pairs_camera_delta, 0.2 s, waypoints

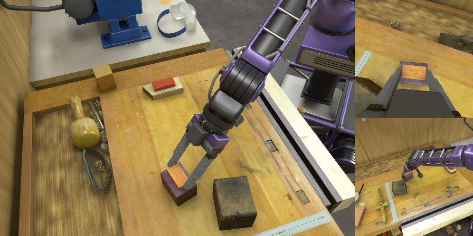R 7 122 649, -46 77 45, -53 -64 55, 54. Camera 649, -5 -63 -78

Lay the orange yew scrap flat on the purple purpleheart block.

position x=+0 y=+0 z=+1 grip=+17
